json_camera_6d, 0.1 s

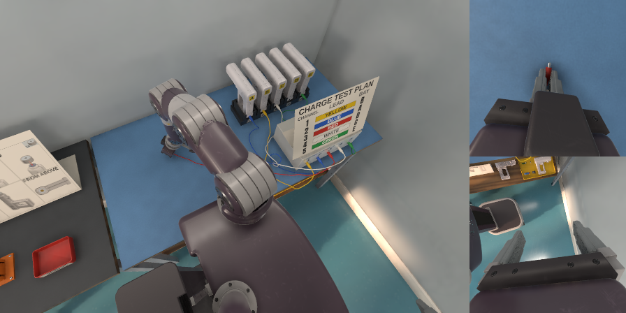R 399 261 406, 15 5 99, 89 -43 -12, 94. L -304 -23 1038, -39 27 88, 39 -82 42, 10. Base. Head 63 63. Camera 932, 0 -45 -89
{"right": {"position": [0.399, 0.261, 0.406], "rotation": [-0.424, -0.899, 0.109, 0.893, -0.435, -0.119], "gripper": 0.094}, "left": {"position": [-0.304, -0.023, 1.038], "rotation": [-0.837, -0.506, -0.210, 0.388, -0.818, 0.423], "gripper": 0.010}, "base": [0.000, 0.000, 0.000], "head": [1.100, 1.099]}

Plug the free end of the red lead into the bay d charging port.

{"right": {"position": [0.399, 0.261, 0.406], "rotation": [-0.423, -0.899, 0.109, 0.893, -0.435, -0.118], "gripper": 0.094}, "left": {"position": [-0.302, -0.028, 1.026], "rotation": [-0.837, -0.506, -0.209, 0.388, -0.818, 0.426], "gripper": 0.000}, "base": [0.000, 0.000, 0.000], "head": [1.100, 1.099]}
